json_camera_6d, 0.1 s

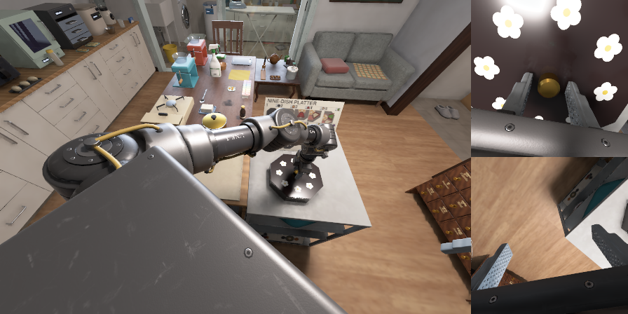R 525 237 329, 0 59 81, -75 -53 39, 110. L 315 79 805, 0 59 81, -11 80 -59, 46. Base. Head 41 54. Camera 770, 0 -59 -81
{"right": {"position": [0.525, 0.237, 0.329], "rotation": [-0.660, 0.606, -0.445, -0.752, -0.532, 0.390], "gripper": 0.110}, "left": {"position": [0.315, 0.079, 0.805], "rotation": [0.994, 0.089, -0.061, -0.108, 0.802, -0.587], "gripper": 0.046}, "base": [0.000, 0.000, 0.000], "head": [0.720, 0.938]}

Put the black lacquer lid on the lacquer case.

{"right": {"position": [0.524, 0.237, 0.329], "rotation": [-0.660, 0.606, -0.444, -0.751, -0.532, 0.390], "gripper": 0.110}, "left": {"position": [0.308, 0.058, 0.771], "rotation": [0.994, 0.089, -0.061, -0.107, 0.802, -0.587], "gripper": 0.080}, "base": [0.000, 0.000, 0.000], "head": [0.720, 0.938]}
